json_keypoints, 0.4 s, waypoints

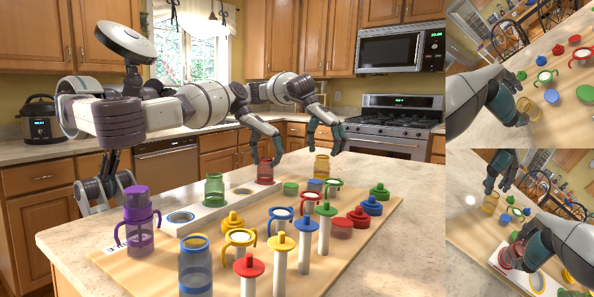R 657 178 116, 4 -1 -100, 99 15 4, 40, tips 22 26 153, 34 86 155, 9 87 155. L 782 365 145, 0 0 -100, -100 1 0, 64, tips 21 -16 153, 34 -100 155, 9 -101 154. Base. Camera 1218 -667 373, -65 73 -21, 74 67 0
{"right": {"points": [652.4, 179.7, 235.5, 627.4, 173.7, 114.5, 686.9, 182.6, 116.8], "thumb": [21.7, 26.2, 153.2], "index": [33.7, 86.3, 154.6], "middle": [8.5, 87.4, 154.9]}, "left": {"points": [782.1, 365.5, 264.5, 739.5, 365.9, 144.7, 823.9, 365.0, 144.4], "thumb": [21.4, -16.0, 153.3], "index": [33.7, -100.2, 154.8], "middle": [9.4, -101.4, 154.1]}, "base": [0.0, 0.0, 0.000]}

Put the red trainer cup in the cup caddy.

{"right": {"points": [653.1, 179.8, 231.6, 625.6, 173.5, 110.6, 688.7, 182.9, 112.7], "thumb": [21.5, 24.3, 153.0], "index": [33.9, 88.4, 154.6], "middle": [8.4, 89.5, 155.0]}, "left": {"points": [782.2, 367.6, 232.5, 747.4, 368.6, 112.6, 816.4, 367.9, 112.5], "thumb": [21.4, -23.3, 153.3], "index": [33.7, -91.6, 154.8], "middle": [9.4, -92.5, 154.2]}, "base": [0.0, 0.2, 0.000]}
